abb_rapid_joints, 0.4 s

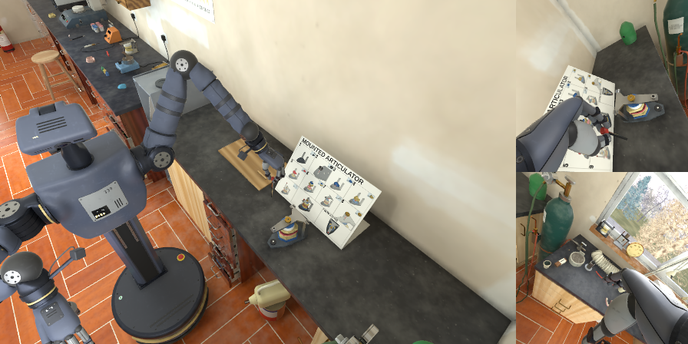R joints 92 53 -65 126 -109 99 -113, 473 -189 1169, 0 0 -100, 100 0 0, 96, tips 15 -12 123, 21 106 124, 4 106 125, -13 107 122, -28 104 102. L joints 10 147 -52 121 118 -10 24, 343 556 1097, -1 0 -100, -88 -47 1, 6, tips 15 -35 124, 24 -56 125, 7 -57 126, -10 -42 59, -22 -41 53. Torso joints 733. Base. Camera 925 10 1973, -54 43 -73, 64 77 -1
T_ROB_R: MoveAbsJ [92.1,53.3,-64.9,126.1,-108.6,98.5,-113.2], vmax, fine, tool0;
T_ROB_R: g_MoveTo 96.0;
T_ROB_R: Set_thumb [14.9,-12.1,123.1];
T_ROB_R: Set_index [21.1,105.7,124.2];
T_ROB_R: Set_middle [3.9,106.3,125.3];
T_ROB_R: Set_ring [-12.5,106.7,121.6];
T_ROB_R: Set_little [-28.1,104.4,102.2];
T_ROB_L: MoveAbsJ [10.0,146.8,-51.8,121.5,118.4,-9.8,24.0], vmax, fine, tool0;
T_ROB_L: g_MoveTo 6.3;
T_ROB_L: Set_thumb [15.0,-34.8,124.2];
T_ROB_L: Set_index [23.7,-55.6,125.5];
T_ROB_L: Set_middle [6.8,-56.8,125.6];
T_ROB_L: Set_ring [-9.7,-42.0,59.2];
T_ROB_L: Set_little [-21.6,-40.9,53.3];
Set_torso [733.0];
Set_base [0.0,0.0,0.0];

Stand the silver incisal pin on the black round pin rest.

T_ROB_R: MoveAbsJ [92.2,53.2,-64.8,126.1,-108.5,98.6,-113.1], vmax, fine, tool0;
T_ROB_R: Set_thumb [14.9,-12.0,123.1];
T_ROB_L: MoveAbsJ [2.4,144.0,-31.7,120.2,97.9,-19.1,54.1], vmax, fine, tool0;
T_ROB_L: g_MoveTo 0.0;
T_ROB_L: Set_thumb [16.0,-41.0,122.9];
T_ROB_L: Set_index [23.4,-52.7,124.2];
T_ROB_L: Set_middle [6.6,-53.3,124.2];
T_ROB_L: Set_ring [-9.9,-41.3,59.9];
T_ROB_L: Set_little [-21.3,-41.0,53.2];
